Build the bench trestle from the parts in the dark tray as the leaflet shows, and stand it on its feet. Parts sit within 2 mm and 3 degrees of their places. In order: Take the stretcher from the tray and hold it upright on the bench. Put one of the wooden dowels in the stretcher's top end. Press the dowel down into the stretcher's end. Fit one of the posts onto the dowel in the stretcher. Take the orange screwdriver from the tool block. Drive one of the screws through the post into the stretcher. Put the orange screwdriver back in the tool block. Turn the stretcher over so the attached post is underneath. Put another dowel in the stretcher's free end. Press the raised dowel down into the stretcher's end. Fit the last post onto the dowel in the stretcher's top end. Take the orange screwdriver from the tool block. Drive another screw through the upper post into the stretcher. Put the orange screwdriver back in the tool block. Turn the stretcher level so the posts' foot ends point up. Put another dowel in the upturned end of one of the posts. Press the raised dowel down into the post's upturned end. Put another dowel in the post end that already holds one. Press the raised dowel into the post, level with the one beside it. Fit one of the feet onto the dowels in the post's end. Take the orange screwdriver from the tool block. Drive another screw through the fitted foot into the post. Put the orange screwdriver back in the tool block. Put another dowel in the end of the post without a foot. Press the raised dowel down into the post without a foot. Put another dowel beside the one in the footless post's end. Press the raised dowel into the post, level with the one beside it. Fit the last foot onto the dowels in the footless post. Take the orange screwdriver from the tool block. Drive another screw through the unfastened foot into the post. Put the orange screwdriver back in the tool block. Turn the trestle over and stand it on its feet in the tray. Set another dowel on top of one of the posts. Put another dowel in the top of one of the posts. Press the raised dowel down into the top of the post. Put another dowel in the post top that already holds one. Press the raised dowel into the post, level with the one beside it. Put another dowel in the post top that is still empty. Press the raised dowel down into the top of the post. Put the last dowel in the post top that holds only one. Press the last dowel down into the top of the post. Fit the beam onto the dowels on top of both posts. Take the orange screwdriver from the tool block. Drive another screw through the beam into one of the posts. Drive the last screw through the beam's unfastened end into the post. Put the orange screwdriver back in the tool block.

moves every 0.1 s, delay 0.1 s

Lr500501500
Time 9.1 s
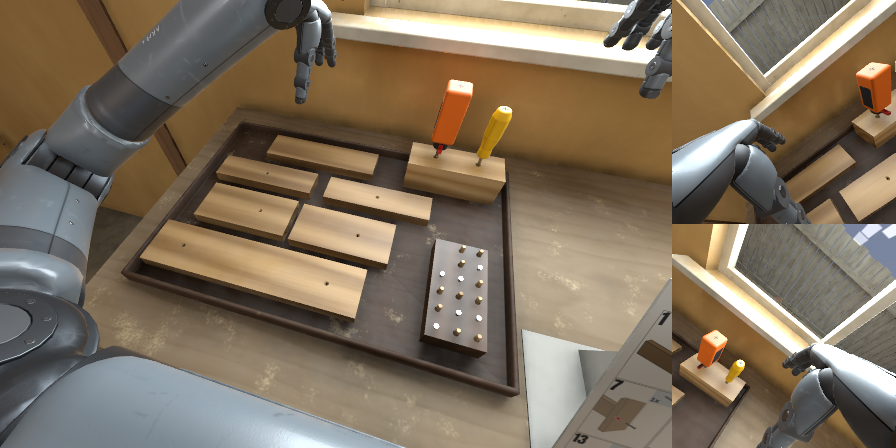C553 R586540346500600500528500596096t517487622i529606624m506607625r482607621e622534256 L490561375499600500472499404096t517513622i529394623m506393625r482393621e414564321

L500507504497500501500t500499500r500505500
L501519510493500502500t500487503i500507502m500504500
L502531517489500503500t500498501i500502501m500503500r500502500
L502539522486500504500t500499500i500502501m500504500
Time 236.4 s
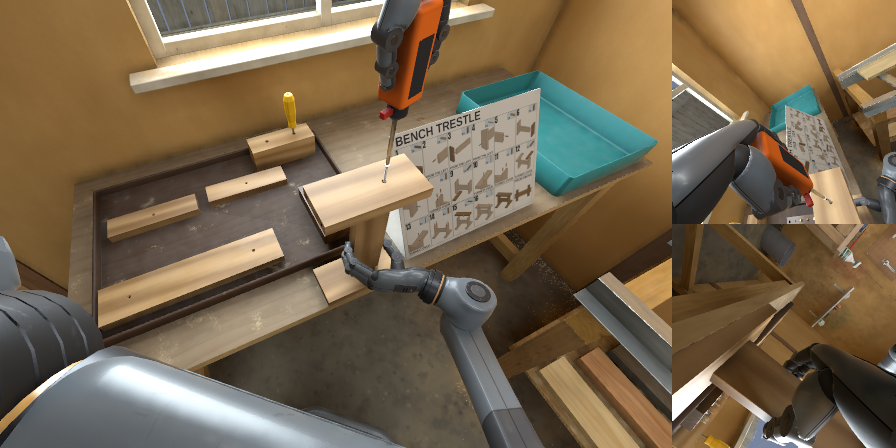C553 R514634340456499590410501456063t517508624i527587625m506588624r484588621e567619224 L518543343502600501429502429035t517481623i526430625m506429625r486437621e410507311

Ri501473497m498483497r495493500 L500508500
Ri501473497m498483497r495493500 L500508500
Ri501473497m498483497r495493500 L500507500
Ri501473497m498483497r495493500 L500506500
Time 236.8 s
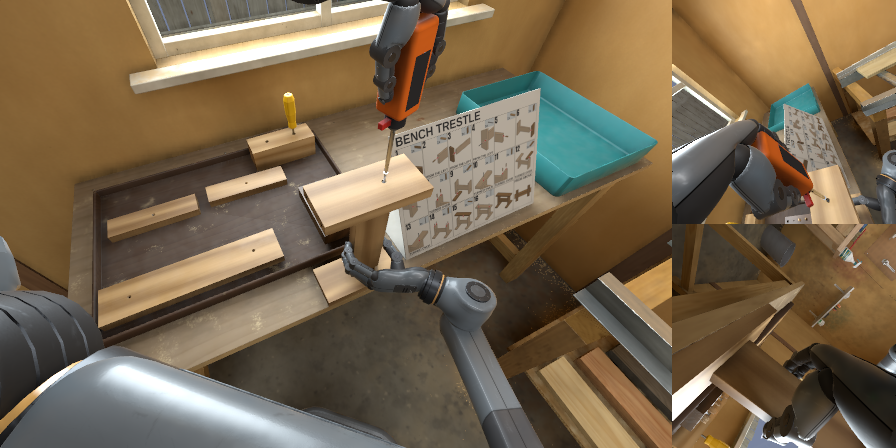C553 R514634340456499590410501456063t517508624i527587625m506588624r484588621e567619224 L518547343503600501429503430035t516481623i526430625m506429625r486437621e410508311

Ri501473497m498483497r495493500
Ri501473497m498483497r495493500
Ri501473497m498483497r495493500
Ri501473497m498483497r495493500
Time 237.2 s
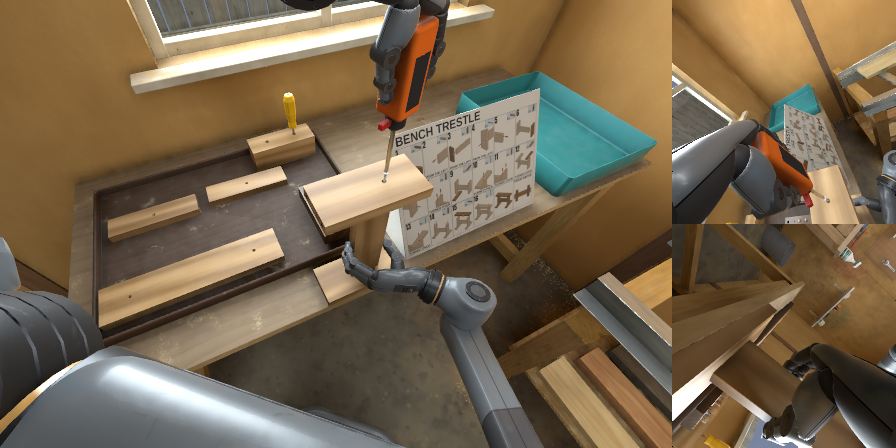C553 R515634341456499590410501456063t517508624i527587625m506588624r484588621e567619224 L518547343503600501429503430035t516481623i526430625m506429625r486437621e410508311

Ri501473497m498483497r495493500
Ri501473497m498483497r495493500 L500507501
Ri501473497m498483497r495493500 L500509501
Ri501473497m498483497r495493500 L500512501
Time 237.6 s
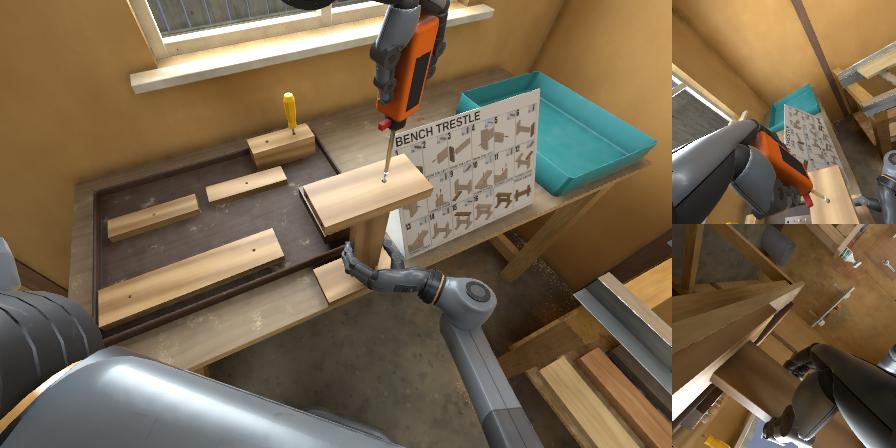C553 R515634341456499590410501456063t517508624i527587625m506588624r484588621e567619224 L518547343503600501429503429035t516481623i526430625m506429625r486437621e410508311

Ri501473497m498483497r495493500 L500514501
Ri501473497m498483497r495493500 L500515502t505457483i498528490m500517494
Ri501473497m498483497r495493500 L500516502
Ri501473497m498483497r495493500 L500516502
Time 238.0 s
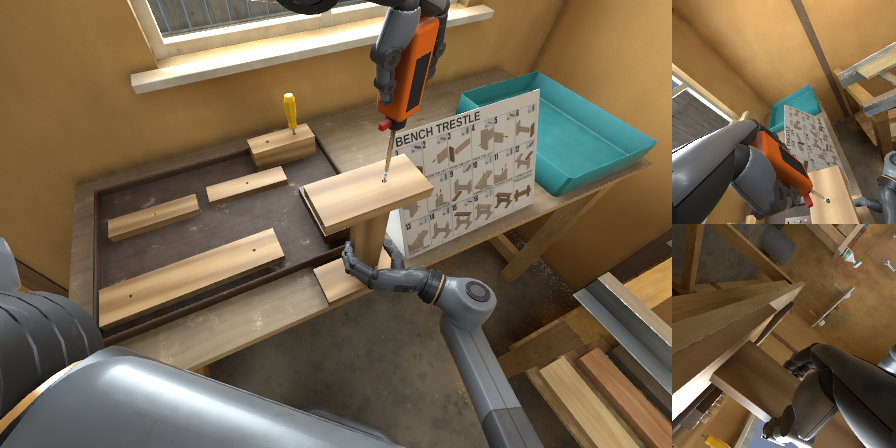C553 R515634341456499590410501456063t517508624i527587625m506588624r484588621e567619225 L519547344503600502429504429035t516481623i526430625m506429625r486437621e410509312

Ri501473497m498483497r495493500 L500517502
Ri501473497m498483497r495493500
Ri501473497m498483497r495493500
Ri501473497m498483497r495493500
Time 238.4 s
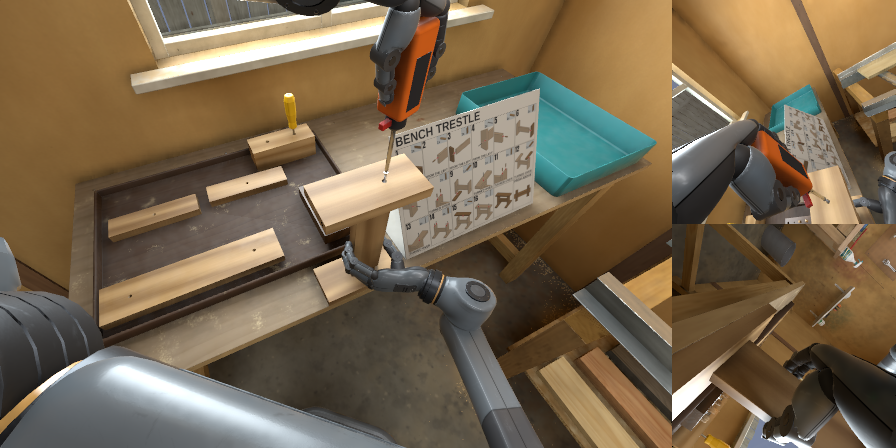C553 R515634341456499590410501456063t517508624i527587625m506588624r484588621e567619225 L519547344503600502429504429035t516481623i526430625m506429625r486437621e410509312

Ri501473497m498483497r495493500
Ri501473497m498483497r495493500
Ri501473497m498483497r495493500
Ri501473497m498483497r495493500
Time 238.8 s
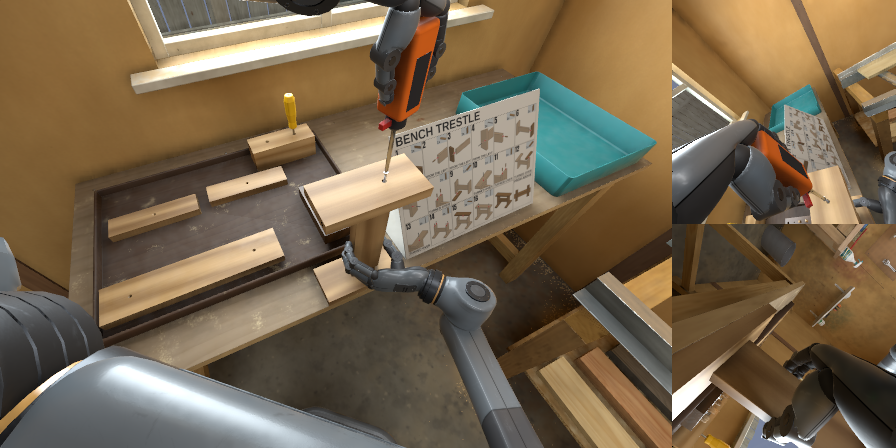C553 R515634341456499590410501456063t517508624i527587625m506588624r484588621e567619225 L519547344503600502429504429035t516481623i526430625m506429625r486437621e410509312

Ri501473497m498483497r495493500
Ri501473497m498483497r495493500
Ri501473497m498483497r495493500
Ri501473497m498483497r495493500
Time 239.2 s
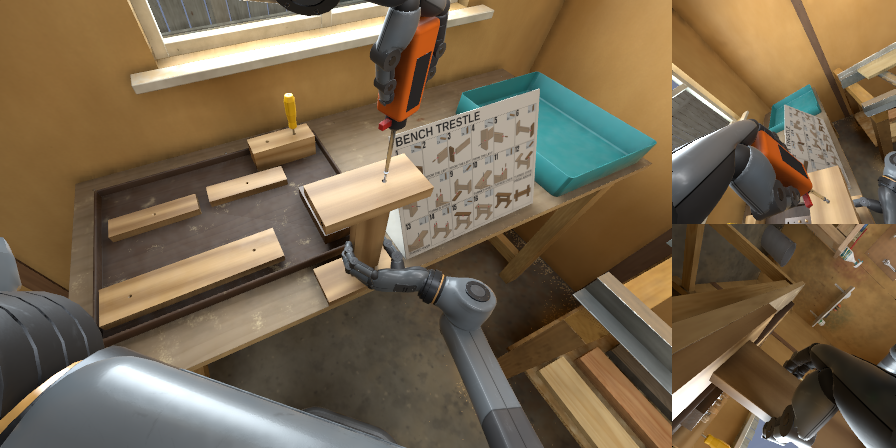C553 R515634341456499590410501456063t517508624i527587625m506588624r484588621e567619225 L519547344503600502429504429035t516481623i526430625m506429625r486437621e410509312

Ri501473497m498483497r495493500
Ri501473497m498483497r495493500
Ri501473497m498483497r495493500
Ri501473497m498483497r495493500 L500518503
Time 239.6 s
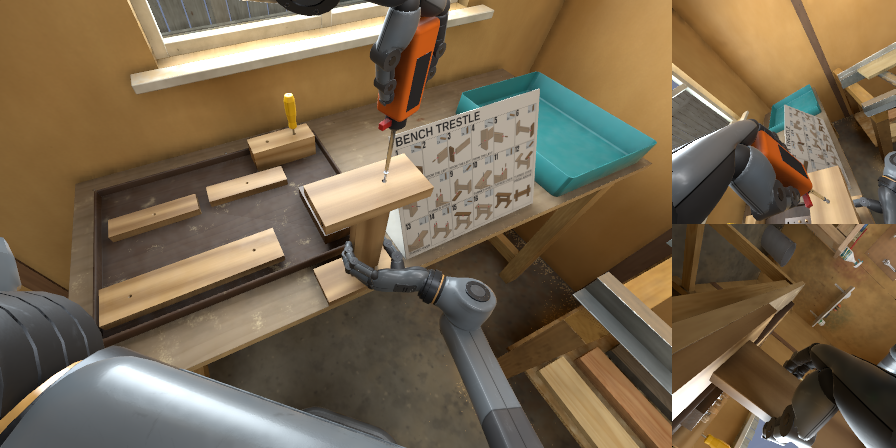C553 R515634341456499590410501456063t517508624i527587625m506588624r484588621e567619225 L519547344503600502429504429035t516481623i526430625m506429625r486437621e410509312

Ri501473497m498483497r495493500
Ri501473497m498483497r495493500 L500517502
Ri501473497m498483497r495493500
Ri501473497m498483497r495493500
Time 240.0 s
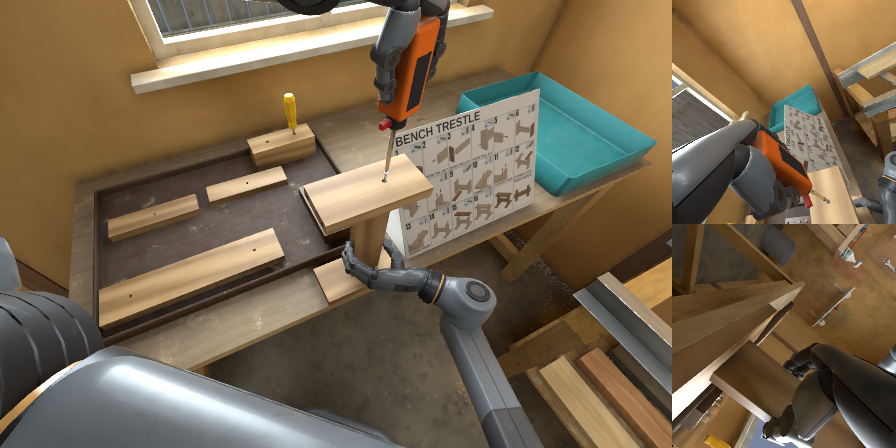C553 R515634341456499590410501456063t517508624i527587625m506588624r484588621e567619225 L519547344503600502429504429035t516481623i526430625m506429625r486437621e410509312

Ri501473497m498483497r495493500
Ri501473497m498483497r495493500
Ri501473497m498483497r495493500
Ri501473497m498483497r495493500 L499515502
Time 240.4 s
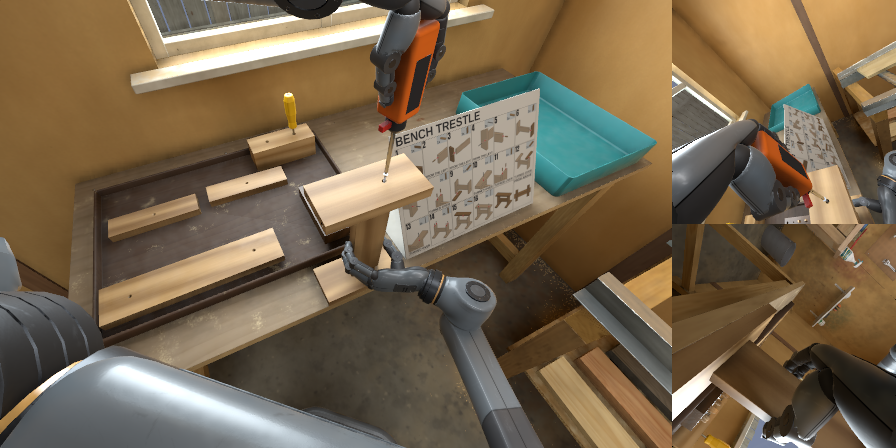C553 R515634341456499590410501456063t517508624i527587625m506588624r484588621e567619225 L519548344503600502429503429035t515481623i526430625m506429625r486437621e410509312

Ri501473497m498483497r495493500 L499516502
Rt505548487i501473497m498483497r495493500
Ri501473497m498483497r495493500 L500517502
Ri501473497m498483497r495493500
